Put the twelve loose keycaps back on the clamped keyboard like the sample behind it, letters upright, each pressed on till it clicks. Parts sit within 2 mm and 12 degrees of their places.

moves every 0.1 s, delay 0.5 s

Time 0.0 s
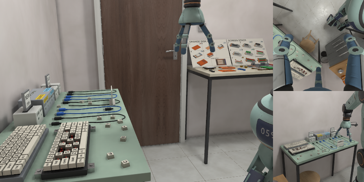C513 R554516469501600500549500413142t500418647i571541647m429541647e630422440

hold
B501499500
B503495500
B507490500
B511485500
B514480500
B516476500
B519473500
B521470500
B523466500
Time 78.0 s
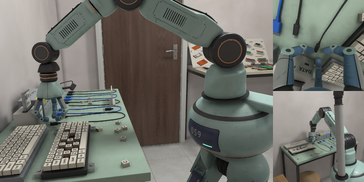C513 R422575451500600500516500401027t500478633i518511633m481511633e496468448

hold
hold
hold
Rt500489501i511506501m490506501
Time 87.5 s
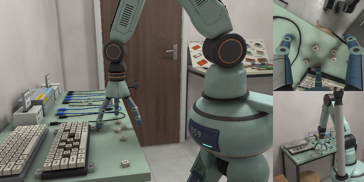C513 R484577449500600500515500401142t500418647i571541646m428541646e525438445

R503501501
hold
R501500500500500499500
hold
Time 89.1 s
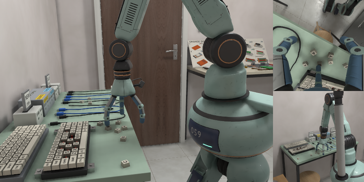C513 R489575451500600500515500401124t500430646i561535647m439535647e528436446

R482494526t500509500i490494499m510494500
R481494527t500509500i490494495m510494495
R480495528t500509500i490494491m510494491
R481496528501501501500t500509500i488493487m511494487
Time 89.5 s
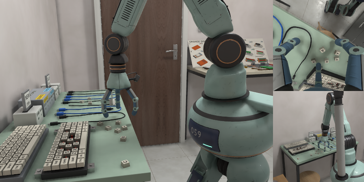C513 R484570459501600500515500401102t500437647i549528647m450528647e529434449

R480497529t500511495i490494490m510494490
R481498529t500512492i491495495m510495495
R480499528500500500500t500512489i491495499m509495498
R480499528t500513491i495497500m505497500
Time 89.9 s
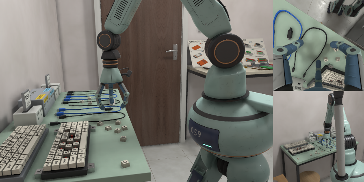C513 R476568470501600499515499401075t500447647i536521644m463521644e527436454

R480500529t500510494i496498500m504497500
R480502529t500507497
R480504528t500505499
R481505528t500504500
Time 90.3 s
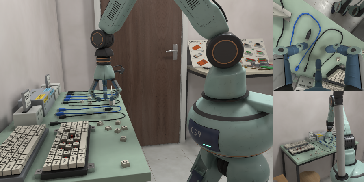C513 R468567483500600500514500401047t500461641i524514633m476514633e523439459

R481506528t500504500
R481508528t500503500
R482508526501501500500
R484509523
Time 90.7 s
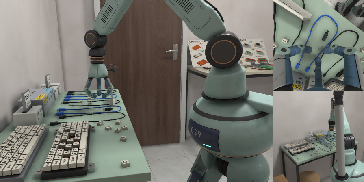C513 R459567495501600500514499401031t500474633i519511633m481511633e517445466

R486509521
R486509519500500501500
R488507516
R492506512
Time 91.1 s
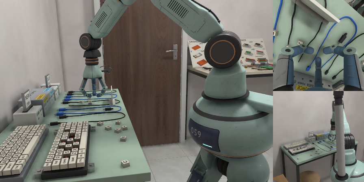C513 R451570508501600500514500401028t500478633i519511633m481510633e511452473

R494505508
R495504507
R496502505
hold
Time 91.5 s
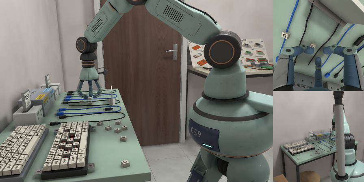C513 R445574517501600500513500401027t500478633i519511633m481510633e507461479

hold
hold
hold
R503505499
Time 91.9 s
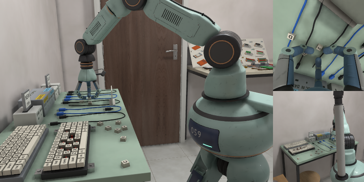C513 R443575521500600500513500401027t500478633i519511633m481510633e505465482

R505510498
R504512498
R501511498
R501508499
R500505500t500505500i495497500m505498500
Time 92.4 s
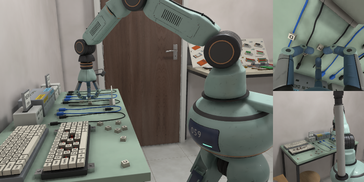C513 R443576521500600500513500401027t500478633i519511633m481510633e504465482

R500503500
R500502500i495497500m505497500
Rt500504500i495497500m505497500
Rt500504500i499500500m501499500
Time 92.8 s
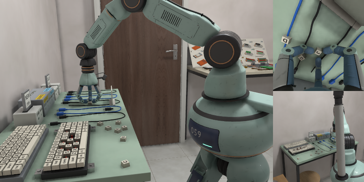C513 R444581520500600500513500401027t500478633i519511633m481510633e504466483

Rt500500499i498499498m503499498
Rt500501498i496498497m504498497
Rt500500498m504498497
hold
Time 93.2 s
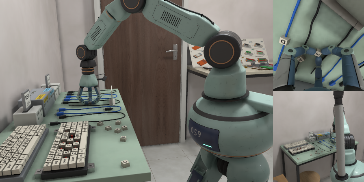C513 R444582520500600500513500401017t500483633i514508633m486508633e503467483

R500499499500501500500
R500493497500502500500
R501486491500504500500i497499498
R502483476500509500500
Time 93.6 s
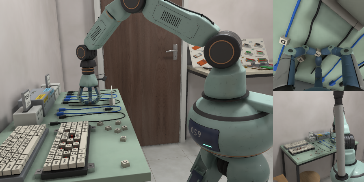C513 R444582520500600500513500401016t500484632i514508633m486508633e503467483

R503484460500515500500
R504486449500520500500
R504487444499522500500
R504487442499523500500
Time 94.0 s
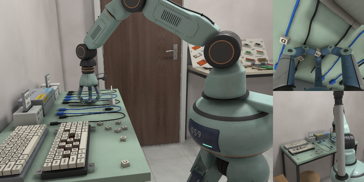C513 R444580519500600500511500401016t500483632i514507633m486508633e504466482

R505488442499523499500
R505491442499523499500
R504493441499523499500
R504494442499523500500
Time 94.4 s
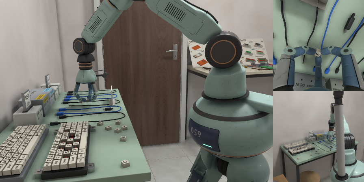C513 R445573501500600501487501401016t500483632i514508633m486507633e507458473

R504495441499523500500
R505497441499523499500
R505499441499524499500
R505501441499524500500
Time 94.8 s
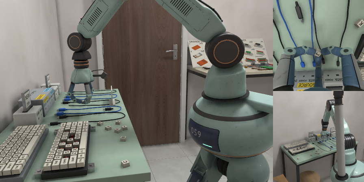C513 R447569476500600501454500411016t500483632i514508633m486507633e510450459

R505502441499523500500
R505503442499523500500
R504505444499522500500
R503506452499519500500
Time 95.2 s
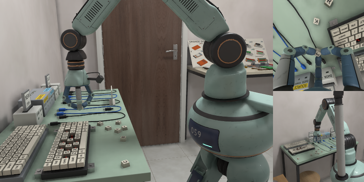C513 R448567450500600501427501432016t500483632i514508633m486507633e513447448

R503506461499516500500
R502505472499511500500
R501504483499507500500
R501503493
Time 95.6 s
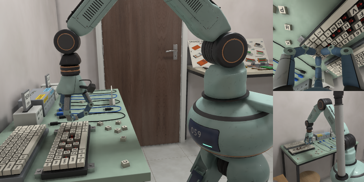C513 R449568425500600501408500461016t500483632i514508633m486507633e514448436

hold
hold
hold
hold
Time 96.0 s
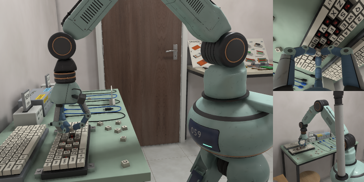C513 R450570409500600500402500481016t500483632i514508633m486507633e513451429

R500503499
R500506499
R500508499500501500500
R500508500
R500506500
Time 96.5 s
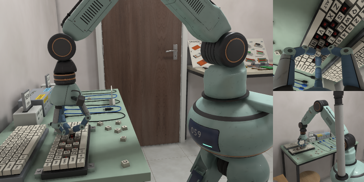C513 R450571408500600500402500482016t500483632i514508633m486507633e513451428

R500503500t500501500m503499498
Ri499499500m501500500
R501501500t500499500i501501500m499501500
Rt500498500i502501500m498501500
